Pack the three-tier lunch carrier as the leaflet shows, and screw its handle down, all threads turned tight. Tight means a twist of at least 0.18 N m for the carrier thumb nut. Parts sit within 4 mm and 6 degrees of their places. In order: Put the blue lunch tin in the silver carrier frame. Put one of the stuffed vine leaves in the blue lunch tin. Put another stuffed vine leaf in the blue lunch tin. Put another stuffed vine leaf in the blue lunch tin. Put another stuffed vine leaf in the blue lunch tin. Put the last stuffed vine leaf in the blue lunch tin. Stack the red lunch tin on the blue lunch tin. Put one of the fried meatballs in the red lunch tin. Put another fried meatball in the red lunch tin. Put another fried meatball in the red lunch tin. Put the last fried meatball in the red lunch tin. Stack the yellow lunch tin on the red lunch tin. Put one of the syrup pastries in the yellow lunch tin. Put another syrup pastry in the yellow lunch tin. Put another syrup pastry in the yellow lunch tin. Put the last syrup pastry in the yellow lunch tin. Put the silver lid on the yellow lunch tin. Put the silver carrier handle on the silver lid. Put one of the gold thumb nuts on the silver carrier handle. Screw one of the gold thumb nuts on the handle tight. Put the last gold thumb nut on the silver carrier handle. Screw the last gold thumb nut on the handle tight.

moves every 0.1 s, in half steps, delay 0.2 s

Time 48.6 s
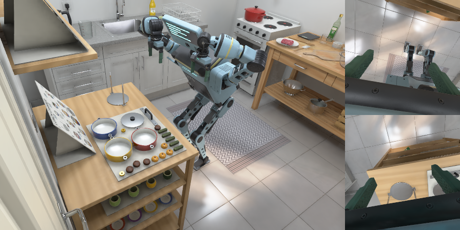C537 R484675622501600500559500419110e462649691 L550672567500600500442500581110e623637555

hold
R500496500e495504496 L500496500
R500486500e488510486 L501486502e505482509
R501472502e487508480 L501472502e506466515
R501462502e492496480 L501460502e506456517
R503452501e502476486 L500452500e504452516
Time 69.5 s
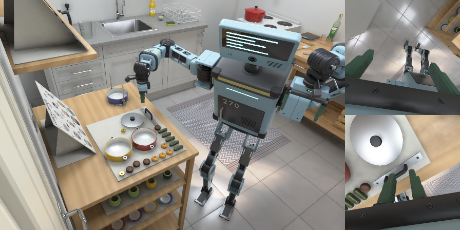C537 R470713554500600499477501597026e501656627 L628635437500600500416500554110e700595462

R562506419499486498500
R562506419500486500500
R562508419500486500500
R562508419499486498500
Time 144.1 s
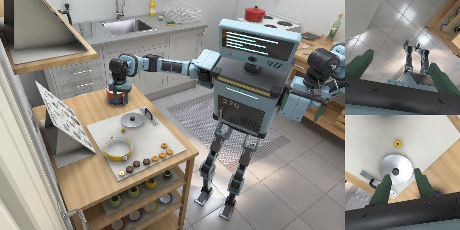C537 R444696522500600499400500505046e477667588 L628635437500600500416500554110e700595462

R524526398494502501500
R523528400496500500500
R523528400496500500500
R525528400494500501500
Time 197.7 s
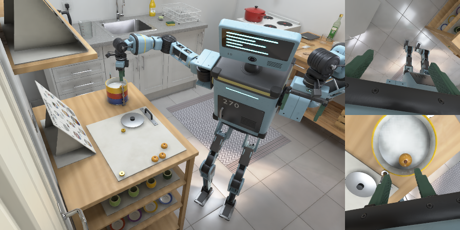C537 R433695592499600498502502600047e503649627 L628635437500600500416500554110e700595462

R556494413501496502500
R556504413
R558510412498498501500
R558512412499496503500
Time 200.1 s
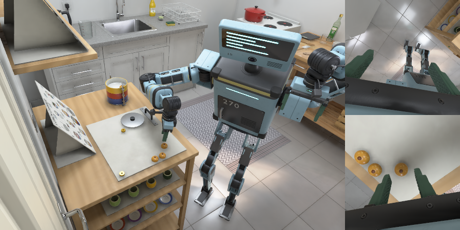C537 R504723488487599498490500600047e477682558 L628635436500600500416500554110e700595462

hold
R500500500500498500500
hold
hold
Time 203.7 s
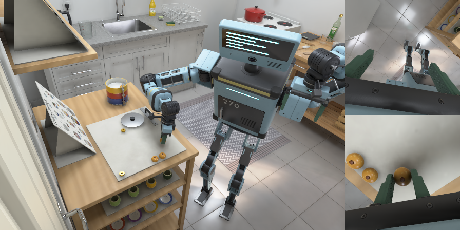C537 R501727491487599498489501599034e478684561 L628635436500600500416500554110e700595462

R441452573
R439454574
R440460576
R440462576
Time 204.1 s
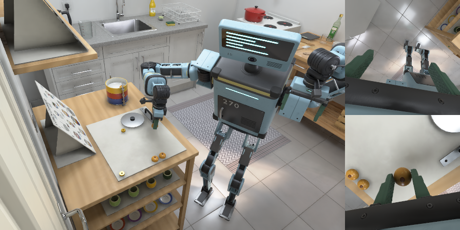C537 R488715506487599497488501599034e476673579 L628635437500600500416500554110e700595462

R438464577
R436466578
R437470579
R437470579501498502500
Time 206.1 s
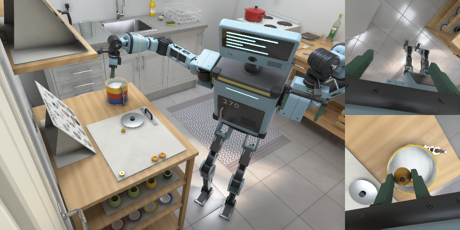C537 R416693593486599497485501599034e496651621 L628634437500600500416500554110e700595462

R492524506
hold
hold
R500520500
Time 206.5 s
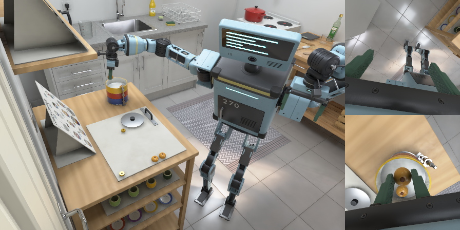C537 R412700598486599497485501599034e495652619 L628635437500600500416500554110e700595462

R500540500500498500500
R499558498
R499566498
R500554500
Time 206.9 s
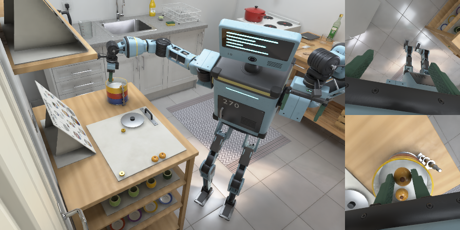C537 R412706598485599497485501599034e495652620 L628635437500600500416500554110e700595462

R500536500
R500518500
hold
hold
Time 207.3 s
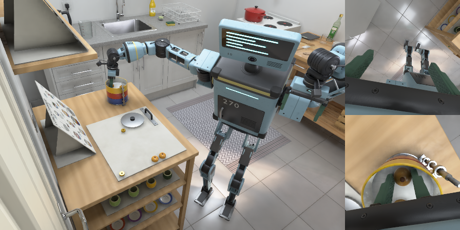C537 R412716598486599497485501599034e494653619 L628635437500600500416500554110e700595462

R500500500500500500506
hold
hold
hold
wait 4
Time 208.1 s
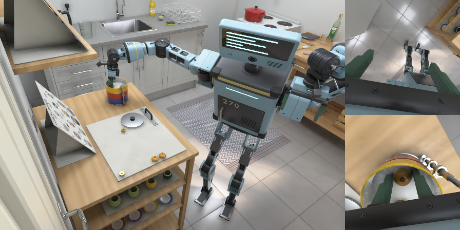C537 R412716598486599497485501599040e494653619 L628635437500600500416500554110e700595462

R500488500
R500470500e502506504
R505452493
R513438477
R526444455501498497506
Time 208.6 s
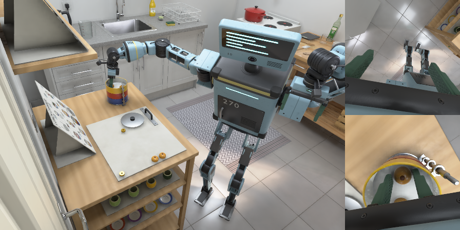C537 R412713598485599497485501599040e495654620 L628635437500600500416500554110e700595462

R540466430
R548488414501498497500
R553498410501498497500
R554502407500498496500
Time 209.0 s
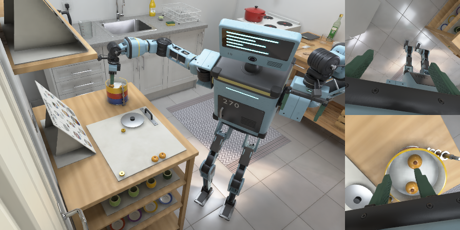C537 R418702588486599497484501599046e496652621 L628635437500600500416500554110e700595462

R554504409e486510487
R552506408501498497500e486516485
R552506408499496498500
R552508408500496496500
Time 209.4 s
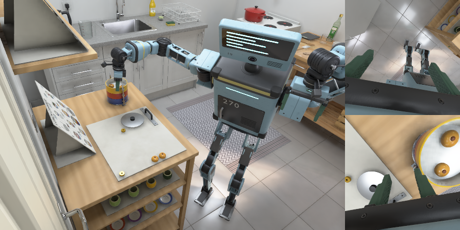C537 R430702568489599497482501598046e495652620 L628635437500600500416500554110e700595462

R553510410500498496500
R553510410500498496500
R553510410500498496500
R553512410500496496500
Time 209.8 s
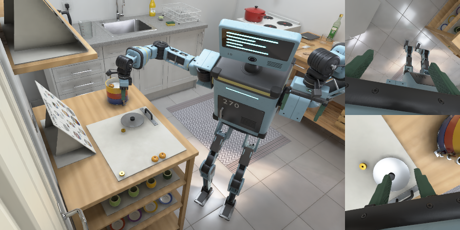C537 R442704548491600498480501598046e490655614 L628635437500600500416500554110e700595462

R553514410
R553514410501498497500
R553514410500498496500
R553514410500498496500e475528425
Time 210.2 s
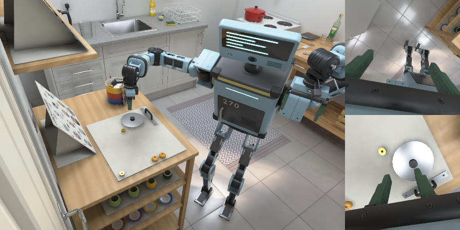C537 R454706528493600498478501598046e483662602 L628635437500600500416500554110e700595462

R553516410501496497500e479524423
R553516410
R553518410501498497500
R551518411500498496500
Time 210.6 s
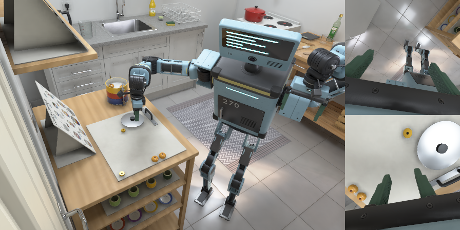C537 R466709508496600498476501597046e477668585 L628634437500600500416500554110e700595462

R551520411
R552522413501498497500
R552524413501496497500
R550528414
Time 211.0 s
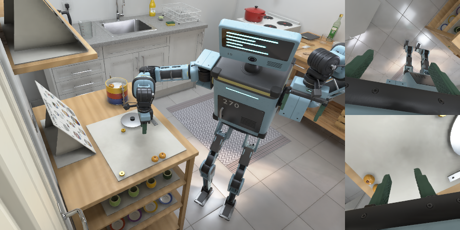C537 R477714489498600499475501597046e475675565 L628635437500600500416500554110e700595462

R549532416499498498500
R540532430
R527532452
R516526474
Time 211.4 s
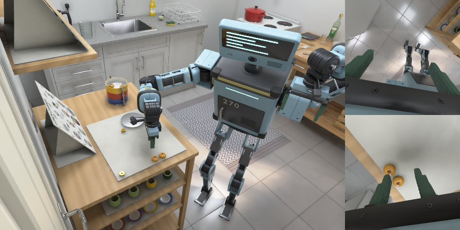C537 R489720470500600500473500596046e479680545 L628635436500600500416500554110e700595462

hold
R500502500499498498500
hold
R500500500500500500500
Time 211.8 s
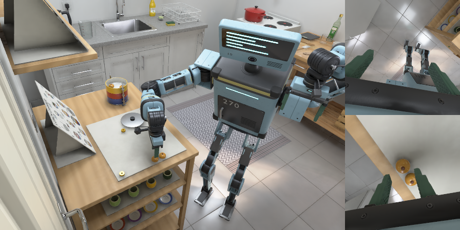C537 R493725463500600499473501596046e482682539 L628635436500600500416500554110e700595462

R500508500500500500496
R500522500
R501540502
R500550500
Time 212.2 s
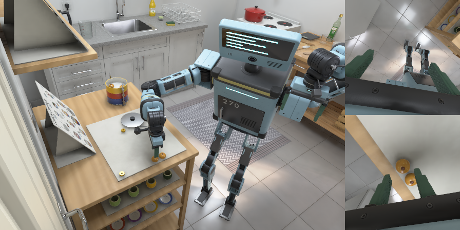C537 R493725463501600499472501596042e482683539 L628635437500600500416500554110e700595462

R500548500
R500536500
R500522500
R500508500
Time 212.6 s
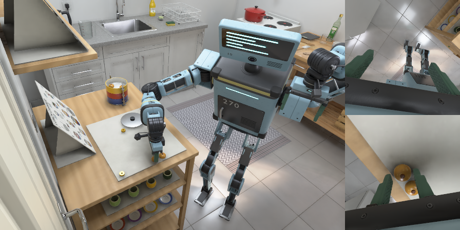C537 R493735463501600499472501596042e482687540 L628635437500600500416500554110e700595462

hold
hold
R500500500501500502497
R500500500501500502496
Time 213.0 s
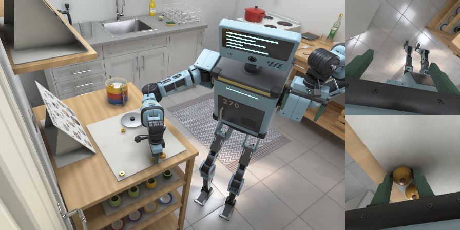C537 R493738463501600499472501596042e483688540 L628635437500600500416500554110e700595462

hold
R500500500500500500497
hold
hold
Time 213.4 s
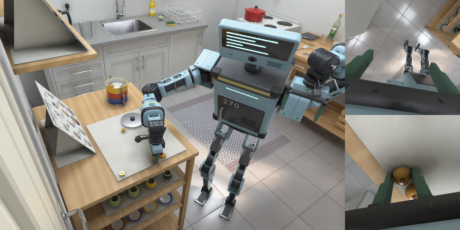C537 R493738463500600500472500596036e483688540 L628635437500600500416500554110e700595462

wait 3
R500500500500500500497
R500500500500500500496
R500500500500500500509
R500500500500500500497
hold
hold
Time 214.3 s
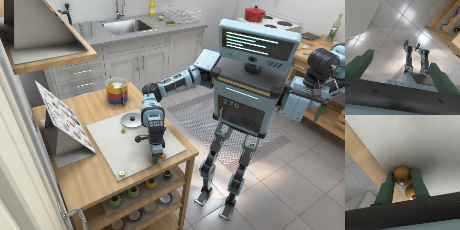C537 R493738463500600500472500596034e483688540 L628635437500600500416500554110e700595462

hold
R500496500
R499480503499498498500
R494462510499496498500
R480450535500492500500
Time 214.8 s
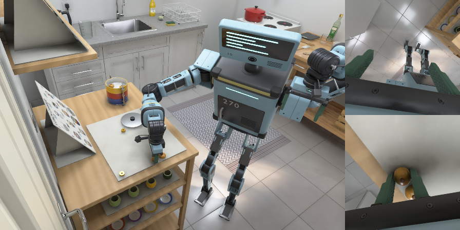C537 R493738463500600500472500596031e483688540 L628635437500600500416500554110e700595462

R466448560500486500500
R458450576500482500500e475464574
R454454582502482499500
R453456583502480499500
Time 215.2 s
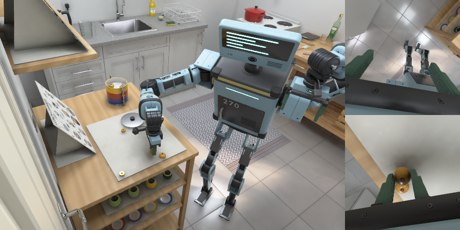C537 R489728470501600499466501594031e479683547 L628635436500600500416500554110e700595462

R453462583502480499500
R454462585500480500500
R454464585500478500500
R452466586502478499500
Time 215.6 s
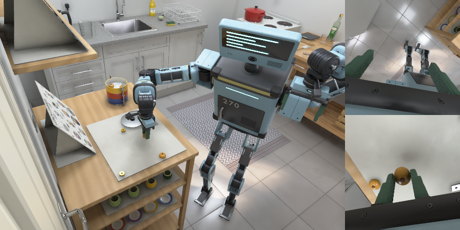C537 R478718488501600500452501588031e476676565 L628635436500600500416500554110e700595462

R452466586502478499500
R452468586500476500500
R452470586500476500500
R453470587500478500500
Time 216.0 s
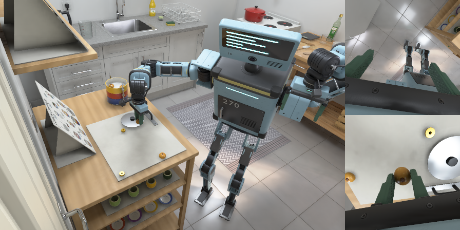C537 R467710507501600500438501578031e477669583 L628635437500600500416500554110e700595462

R453470587500478500500
R450472586502476499500
R450474586502476499500
R451474588500476500500
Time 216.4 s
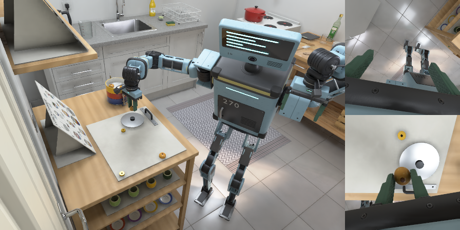C537 R457704526501600499425501566031e481663599 L628635437500600500416500554110e700595462

R451476588501478502500
R451478588501478502500e524486537
R451480588500478500500e520492530
R449482589500478500500
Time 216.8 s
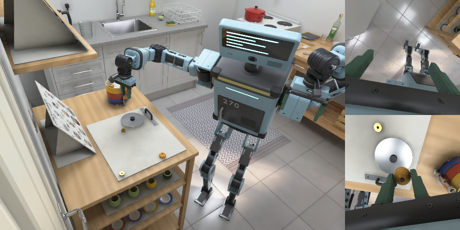C537 R445698546500600499414501552031e487657610 L628635437500600500416500554110e700595462

R449484589500478500500
R450490591503480501500
R450494591503480501500
R451506588500482500500
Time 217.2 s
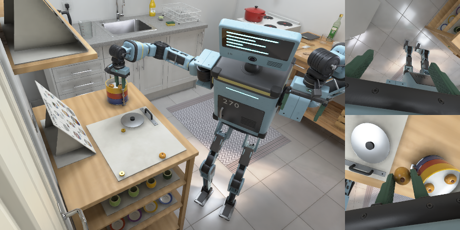C537 R434694565501600499407501536031e491655615 L628635437500600500416500554110e700595462

R455518579500484500500
R469530554501488502500
R486536525501492502500
R495524507
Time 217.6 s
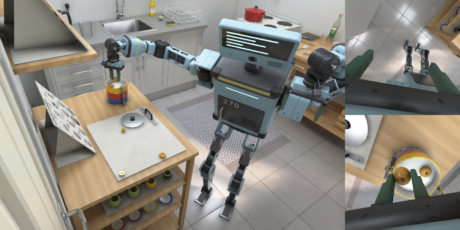C537 R423695585501600499403501523031e492654617 L628635437500600500416500554110e700595462

hold
hold
hold
R500518500
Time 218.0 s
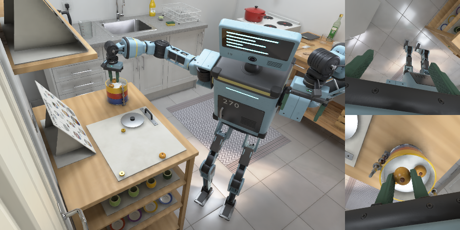C537 R421700588500600500402500520031e492654617 L628635436500600500416500554110e700595462

R498540501500498500500
R497558499
R497564499498500501500
R500554500
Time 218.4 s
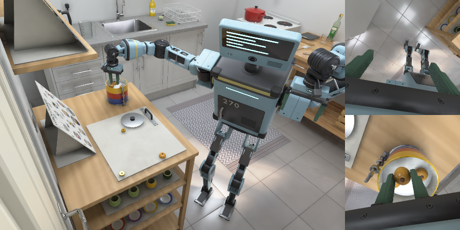C537 R421706588500600500402500519031e492654617 L628635437500600500416500554110e700595462

R500536500
R500516500
R500504500
hold
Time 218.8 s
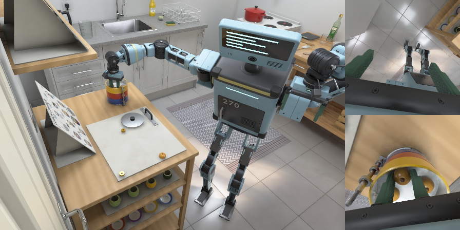C537 R420716588500600499402500520031e492654617 L628635437500600500416500554110e700595462

hold
R500502500500500500509
hold
R500500500
hold
R500488500
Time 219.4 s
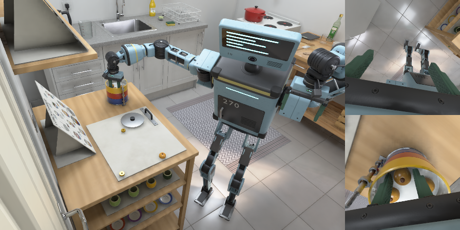C537 R421717588500600499402500520040e492654617 L628635437500600500416500554110e700595462

R500470500e501504502
R500446500e501504502
R502422499e500502500
R509412486500500500506e498496496
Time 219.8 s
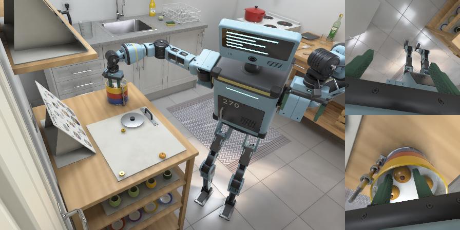C537 R420713588499600499402500520040e493655618 L628635436500600500416500553110e700595462

R523418466e498496496
R538436442
R549458425
R556478417
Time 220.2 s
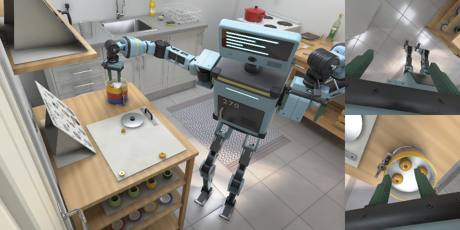C537 R423696585499600499402499519046e493654617 L628635437500600500416500553110e699595462

R559492413499502498500
R558500412
R558506412
R558512412
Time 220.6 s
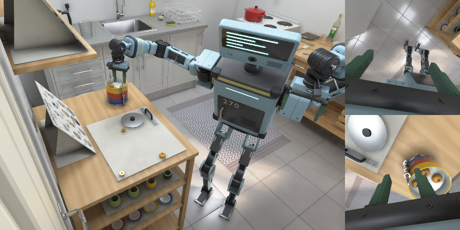C537 R435689567499600499402499520046e492654617 L628635437500600500416500554110e700595462

R559514413500502500500
R559516413
R557518414
R557522414499500498500
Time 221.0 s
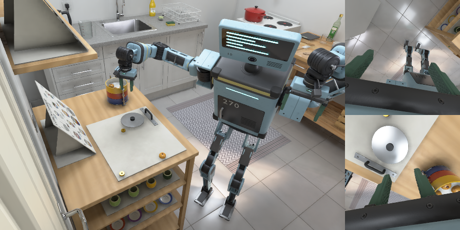C537 R448691548499600499402500521046e488656612 L628635437500600500416500554110e700595462

R557524414
R555524415499502498500
R555526415e473522435
R555528415
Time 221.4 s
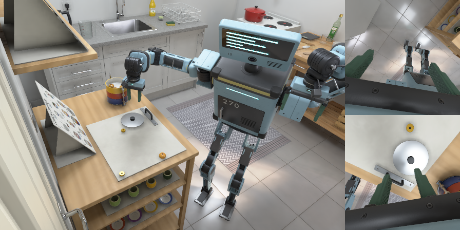C537 R461696529500600499402500521046e482661601 L628635437500600500416500554110e700595462

R555526415
R556530417
R556532417500502500500
R556534417
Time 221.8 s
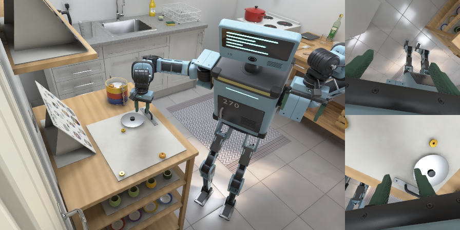C537 R474702511501600499402501522046e477667586 L628635437500600500416500554110e700595462

R555536418
R554538421
R554540421
R552544422e513520419
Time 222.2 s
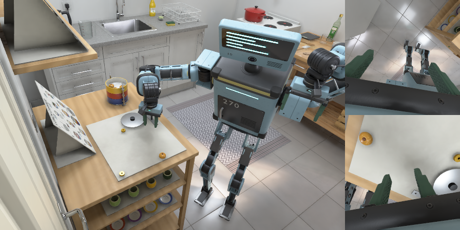C537 R487709492501600500403501523046e475674567 L628635437500600500416500554110e700595462

R551548424500502500500e517522424
R540544439
R526540459
R514528479
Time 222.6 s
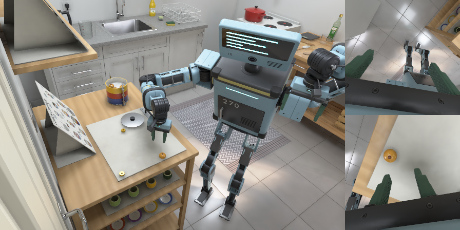C537 R498719475501600500403501524046e478679548 L628635437500600500416500554110e700595462

R505514493
hold
hold
hold
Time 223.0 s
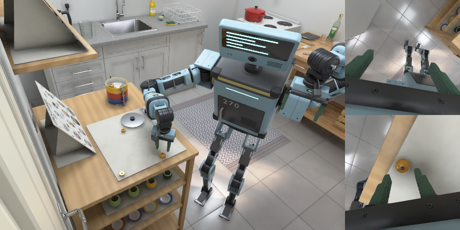C537 R502725469501600500403501524046e480683543 L628635437500600500416500554110e700595462

hold
R500514500498500501495
R500532500
R501546502
R500552500
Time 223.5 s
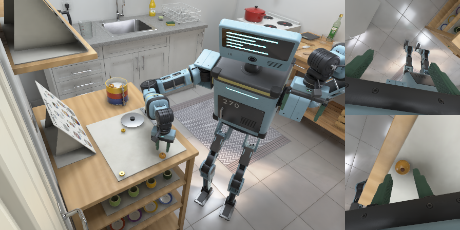C537 R502727469501600499403501524041e480683543 L628635437500600500416500554110e700595462

R500544500
R500528500
R500512500
R500504500
